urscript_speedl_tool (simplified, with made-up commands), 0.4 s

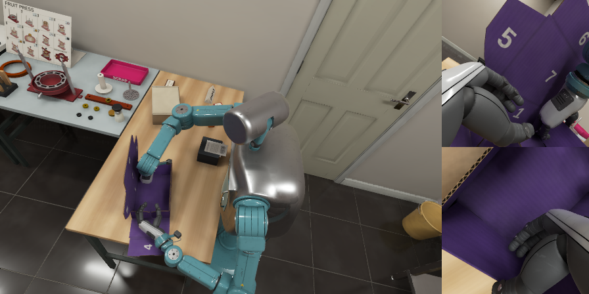R -180 1013 639, -17 54 83, -12 82 -56, 48, tips 14 10 124, 21 73 125, 4 73 125. L -131 986 439, -7 6 100, 99 14 6, 29, tips 15 -25 124, 21 -69 125, 4 -69 125. Base. Camera 1070, 13 77 62, 99 -16 0

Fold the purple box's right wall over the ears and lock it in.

right: speedl(in_tool([-0.008, -0.039, -0.003, -0.49, -0.08, 0.06]), a=5)
right: rq_move(255)
right: set_thumb([0.009, 0.080, -0.034])
right: set_index([-0.003, -0.054, -0.017])
right: set_middle([0.000, -0.034, -0.009])
left: speedl(in_tool([0.000, 0.000, 0.000, 0.00, 0.00, 0.00]), a=5)
left: rq_move(172)
left: set_thumb([0.000, 0.003, 0.000])
left: set_index([0.000, 0.000, 0.000])
left: set_middle([0.002, 0.002, 0.003])
set_base([0.000, 0.000, 0.000])
